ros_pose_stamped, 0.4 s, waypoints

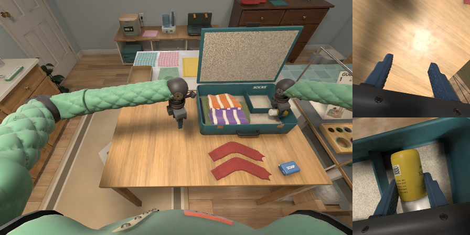R 722 -634 893, 0 -30 -96, -100 0 1, 41. L 579 -24 1012, 0 0 -100, -94 -35 0, 60. Base. Head 0 52. Camera 129 -29 1620, 61 1 -79, 0 -100 -2
right_pose: {position: {x: 0.7219, y: -0.6336, z: 0.8933}, orientation: {x: 0.701, y: -0.697, z: 0.104, w: 0.108}}
right_gripper: {position: 0.0412}
left_pose: {position: {x: 0.5790, y: -0.0245, z: 1.0122}, orientation: {x: -0.821, y: 0.571, z: 0.000, w: 0.000}}
left_gripper: {position: 0.0600}
base: {forward: 0.0000, left: 0.0000, turn_left: 0.000}
head: {pan: -0.001, tilt: 0.908}

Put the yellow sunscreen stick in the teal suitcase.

right_pose: {position: {x: 0.7219, y: -0.6336, z: 0.8583}, orientation: {x: 0.701, y: -0.697, z: 0.104, w: 0.107}}
right_gripper: {position: 0.0367}
left_pose: {position: {x: 0.5791, y: -0.0249, z: 1.0120}, orientation: {x: -0.821, y: 0.571, z: -0.001, w: 0.001}}
base: {forward: -0.0001, left: 0.0000, turn_left: -0.001}
